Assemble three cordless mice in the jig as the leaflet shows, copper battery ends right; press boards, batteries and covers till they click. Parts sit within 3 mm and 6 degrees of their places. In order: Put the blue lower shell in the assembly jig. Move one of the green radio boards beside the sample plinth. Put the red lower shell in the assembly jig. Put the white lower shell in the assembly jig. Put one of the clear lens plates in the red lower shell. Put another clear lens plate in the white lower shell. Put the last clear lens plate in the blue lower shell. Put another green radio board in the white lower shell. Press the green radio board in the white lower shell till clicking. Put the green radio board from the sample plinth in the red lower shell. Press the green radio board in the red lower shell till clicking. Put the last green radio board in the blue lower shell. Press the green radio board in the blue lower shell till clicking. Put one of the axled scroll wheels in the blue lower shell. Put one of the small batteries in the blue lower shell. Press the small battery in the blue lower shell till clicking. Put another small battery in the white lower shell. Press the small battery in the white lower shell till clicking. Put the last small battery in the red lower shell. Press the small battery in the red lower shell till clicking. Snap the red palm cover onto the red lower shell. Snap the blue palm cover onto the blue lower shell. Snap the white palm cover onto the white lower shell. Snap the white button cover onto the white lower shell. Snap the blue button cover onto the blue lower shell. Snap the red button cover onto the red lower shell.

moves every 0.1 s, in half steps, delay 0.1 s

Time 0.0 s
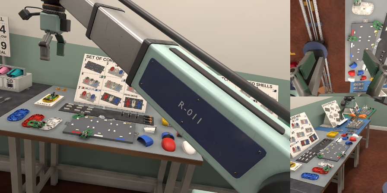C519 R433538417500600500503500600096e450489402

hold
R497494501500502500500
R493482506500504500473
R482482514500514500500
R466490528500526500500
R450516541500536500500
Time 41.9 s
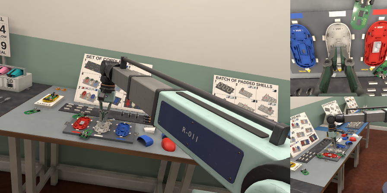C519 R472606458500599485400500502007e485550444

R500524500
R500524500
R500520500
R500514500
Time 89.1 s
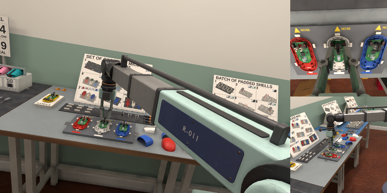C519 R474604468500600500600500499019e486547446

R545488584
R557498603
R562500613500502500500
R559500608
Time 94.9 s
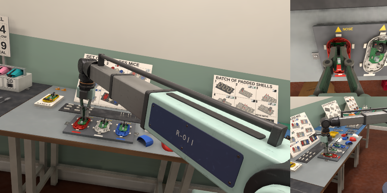C519 R448608467500600500600500498006e463551446

hold
hold
R502494501
R502480501
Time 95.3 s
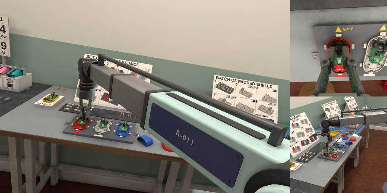C519 R448608467500600500600500498014e463551447

R513472505500508500504
R532474512500518500500
R561484525500536500500
R595492538500554500500
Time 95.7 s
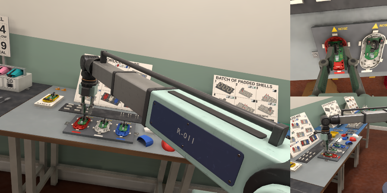C519 R453604469500600500599500488018e467547448

R618496549500570500500
R633498555500578500500
R637500556500580500500
R637500556501580498500
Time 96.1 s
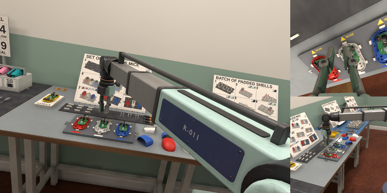C519 R475604478499600500584500446018e487547455

R637500556501580498500
R637500556501580498500
R639500557500580500500
R639500557500582500500
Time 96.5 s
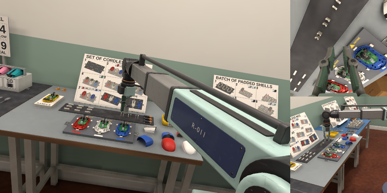C519 R496604486500600500554500416018e502547462

R633504555500578500500
R623512549501572498500
R598516540501558498500
R567516527501540498500
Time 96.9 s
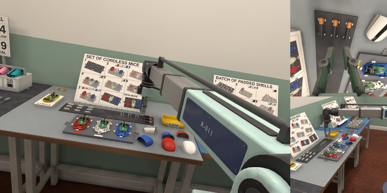C519 R521605496500600500507500400018e527548472

R535512515501522498500
R515508506
hold
hold
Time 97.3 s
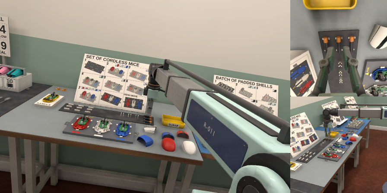C519 R526607498500600500497500400018e531549473

hold
hold
R498508499
R498516499
R498530499
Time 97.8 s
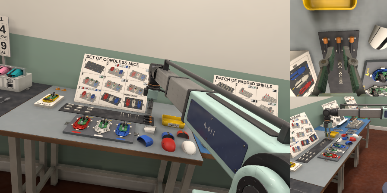C519 R526608498500600500497500400018e530550473

R500536500
R500536500
R500526500
R500516500
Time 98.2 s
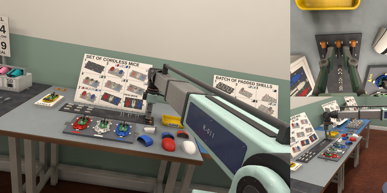C519 R526614498500600500497500400018e530555473

R500506500500500500482
R500502500
hold
hold
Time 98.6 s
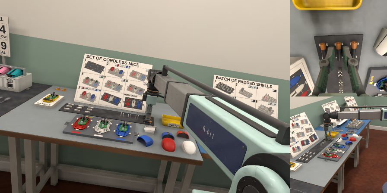C519 R526615498500600500497500400010e530556473

hold
hold
R500498500
R500486500
R499470497
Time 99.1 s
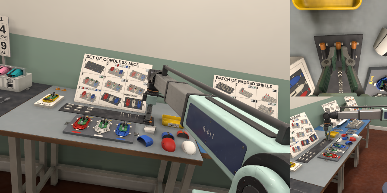C519 R526614498500600500497500400009e530556473

R491446484
R479432466
R459444433
R441468403
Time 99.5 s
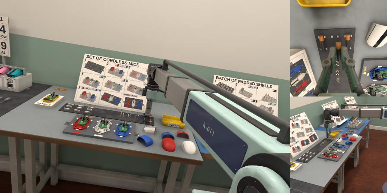C519 R522604493500600500497500400009e528547468

R427488382
R424496373
R423500370
R423504370
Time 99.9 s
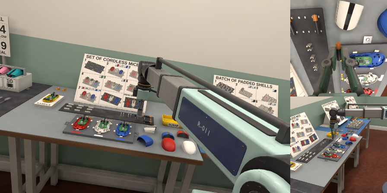C519 R509603471501600501497501400009e517546447

R425512377
R432518391
R451520419
R470516450
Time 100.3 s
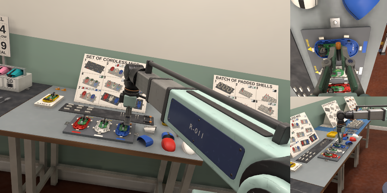C519 R498605453501600500497500400009e509547432

R487510478499500502500
hold
hold
hold
R500510500
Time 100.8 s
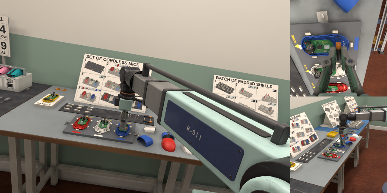C519 R496607449500600500497500400009e506549426

R500516500499500497500
R500522500
R500522500
R500520500
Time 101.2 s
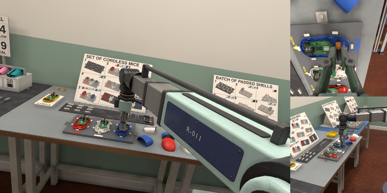C519 R495609449501600500497500400009e506552427

R500516500
hold
R500504500500500500510
R500504500500500500504
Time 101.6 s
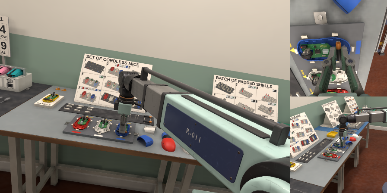C519 R496611449501600500497500400009e506553427

hold
hold
hold
R500496500
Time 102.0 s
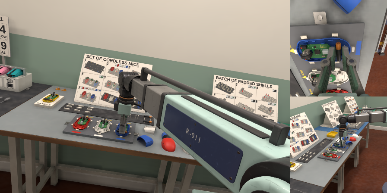C519 R495612449501600500497500400014e506553427

R500490500501500503500
R500488500
R500490500
hold
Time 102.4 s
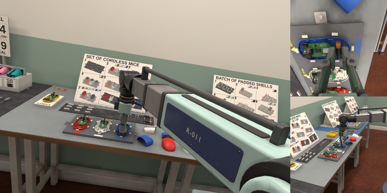C519 R496610449500600500497500400014e506552426

R500498500
R500498500500500500494
hold
R500500500
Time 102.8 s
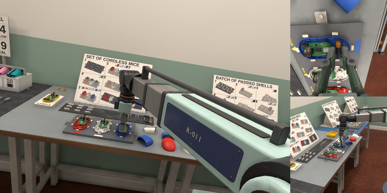C519 R496610449500600500497500400005e506552426

hold
hold
R500506500
R500510500
R500516500
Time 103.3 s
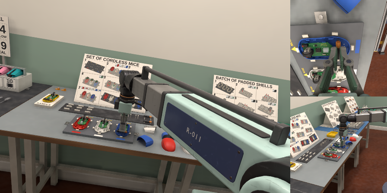C519 R496610449500600500497500400005e506552426

R500520500500500500497
R500518500
hold
R500506500
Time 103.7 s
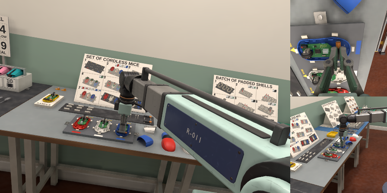C519 R496611449500600501497501400000e506553426

R500504500
R500502500
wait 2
R501486503498500499512
R506470507
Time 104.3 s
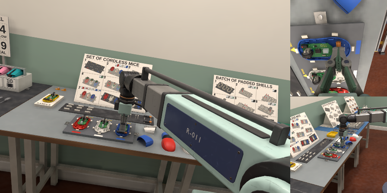C519 R496611449500600500497500400000e506552426

R519460529
R538462553
R561476587
R580488610
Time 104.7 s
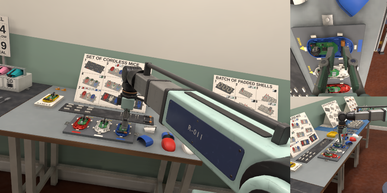C519 R500605455500600500497500400018e511547434

R590496624
R591500627
R587506621
R580512610
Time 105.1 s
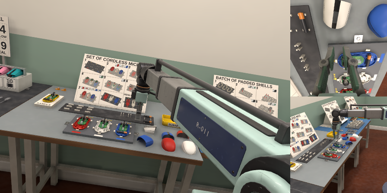C519 R515604476500600499497499400018e524547455

R559516582
R538516551
R517512523
hold
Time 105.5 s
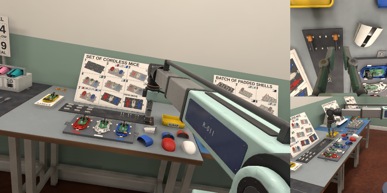C519 R525606489500600499497499400018e530549466

hold
R500500500
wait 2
R500508500502502501500
R501516498
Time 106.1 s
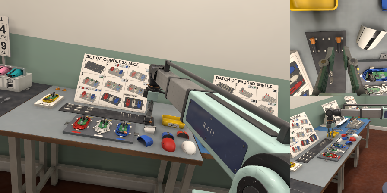C519 R525607490500600500497500400018e530550466

R501530498
R499536497
R498536499
R500526500
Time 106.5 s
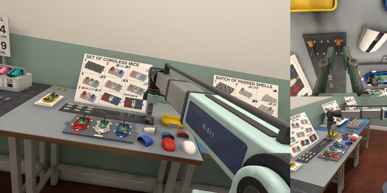C519 R525612490500600500496500400018e531554465

R500516500
R500508500500500500482
hold
hold
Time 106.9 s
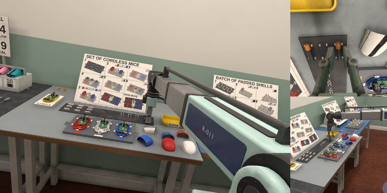C519 R525615490500600500496500400018e531556465

hold
hold
hold
R500498500
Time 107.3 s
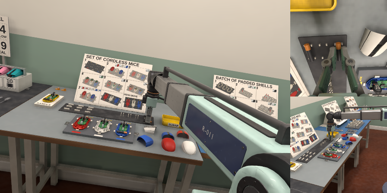C519 R525615490500600500496500400009e531556465

R500486500
R498472499
R488448491
R472434479
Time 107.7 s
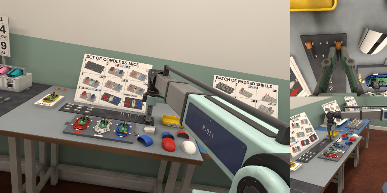C519 R525611489500600500496500400009e530553465

R444442457
R417466436
R399488423498498499500
R390496413
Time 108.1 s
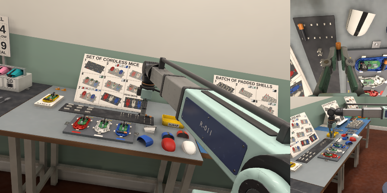C519 R512603480500600500497500400009e519546456

R384500411
R382500410
R382500410499498502500
R386502412
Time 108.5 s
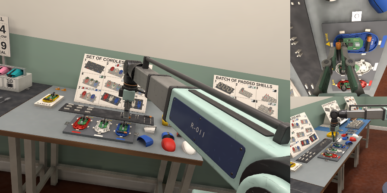C519 R492603464501600500497500400009e502546442

R393510416
R404520427
R431522446
R459518467
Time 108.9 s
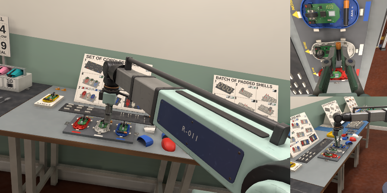C519 R474605451500600500498500400009e487548430

R482510485
R493504495500498500500
hold
hold
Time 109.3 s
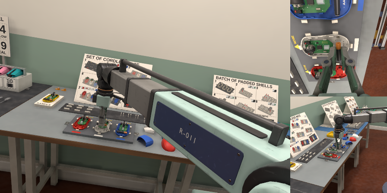C519 R472607449500600500499500400009e485549428

hold
R500508500
R500516500
R500522500
R500522500
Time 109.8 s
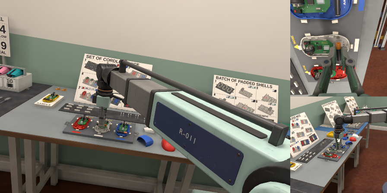C519 R472608449500600500499500400009e485551428

R500518500
R500514500
R500508500
R500504500500500500510
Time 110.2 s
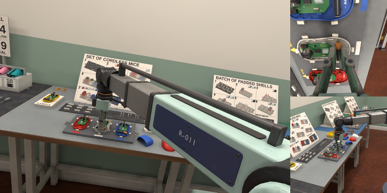C519 R472611449500600500499500400009e485553428

R500504500500500500504
hold
hold
hold
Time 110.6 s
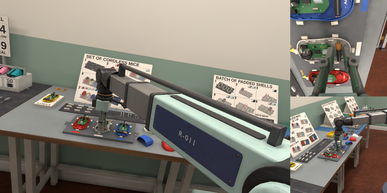C519 R472612449500600500499500400013e485553428

hold
hold
R500496500
R500490500
R500488500
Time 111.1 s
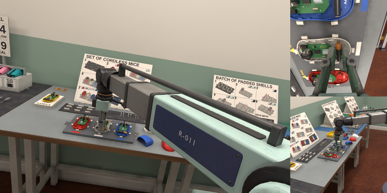C519 R472611449500600500499500400014e485553428

R500490500
hold
hold
R500498500500500500494
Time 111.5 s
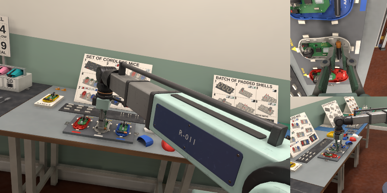C519 R472610449500600500499500400014e485552428

hold
hold
hold
R500502500
R500506500
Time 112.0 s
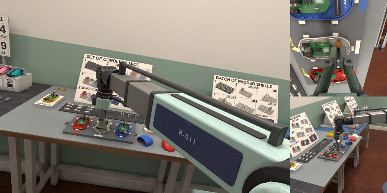C519 R472610450500600500499500400005e485552428

R500512500
R500516500
R500520500500500500497
R500518500
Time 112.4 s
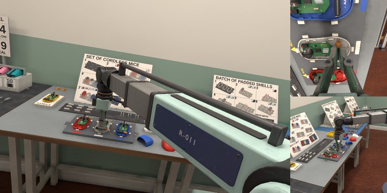C519 R472611449500600500499500400005e485553428

hold
R500506500
R500500500
hold
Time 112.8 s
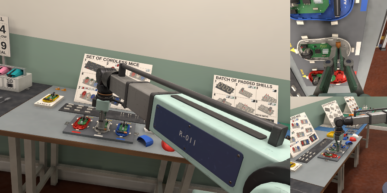C519 R472611449500600500499500400001e485553428

R499502502500500500504
R500502500500500500497
R500502500500500500507
hold
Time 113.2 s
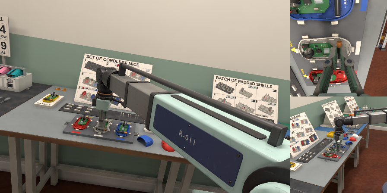C519 R472611449500600500499500400007e485553428

hold
hold
hold
hold
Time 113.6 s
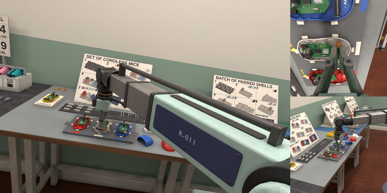C519 R472611449500600500499500400004e486553428

hold
R500500500
hold
hold
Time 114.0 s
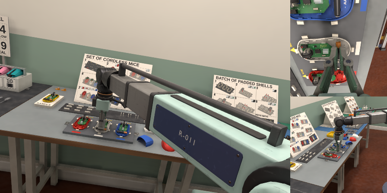C519 R472611449500600500499500400004e486553428

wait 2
R502484501500500500514
R506470507
R523460524
R544462547
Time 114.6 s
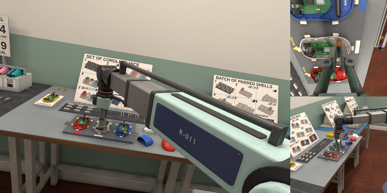C519 R473607451500600500499500400018e487549429

R571474576
R591488599
R604496610500502500500
R607500613
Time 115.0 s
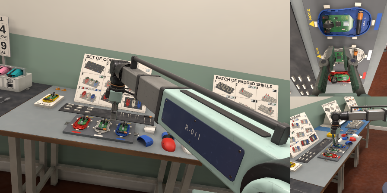C519 R488604466500600500499500400018e499547443

R609500614
R608500616
R608500616
R607502613
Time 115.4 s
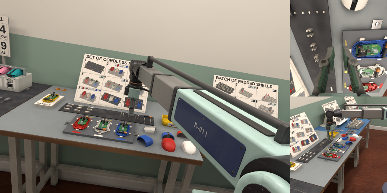C519 R507604486500600500498500400018e515547462

R602508607
R592514597500502500500
R567516571
R543516544
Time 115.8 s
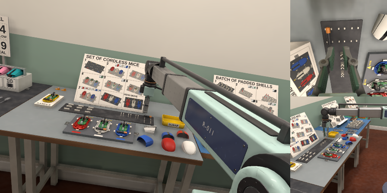C519 R523606503499600499497499400018e529548479

R520510520
hold
hold
hold
